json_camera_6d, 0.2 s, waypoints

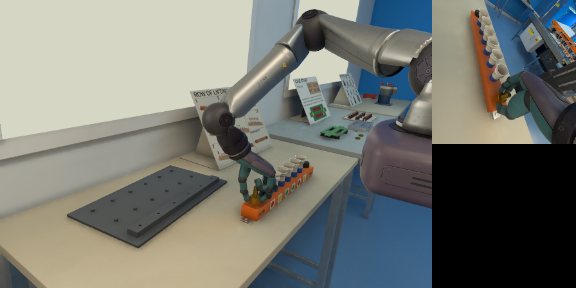R 100 135 813, -6 96 29, 97 -1 24, 25, tips 15 27 124, 24 67 126, 7 67 125, -10 41 66, -21 39 59. Base. Camera 418, 6 -95 -29
{"arm": {"position": [0.100, 0.135, 0.813], "rotation": [-0.229, -0.296, 0.927, 0.972, -0.010, 0.237], "gripper": 0.025, "thumb": [0.015, 0.027, 0.124], "index": [0.024, 0.067, 0.126], "middle": [0.007, 0.067, 0.125], "ring": [-0.010, 0.041, 0.066], "little": [-0.021, 0.039, 0.059]}, "base": [0.000, 0.000, 0.000]}

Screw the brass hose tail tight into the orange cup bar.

{"arm": {"position": [0.099, 0.135, 0.812], "rotation": [-0.143, -0.295, 0.945, 0.988, 0.015, 0.155], "gripper": 0.022, "thumb": [0.015, 0.030, 0.124], "index": [0.023, 0.067, 0.126], "middle": [0.007, 0.068, 0.125], "ring": [-0.010, 0.041, 0.066], "little": [-0.021, 0.039, 0.059]}, "base": [0.000, 0.000, 0.000]}
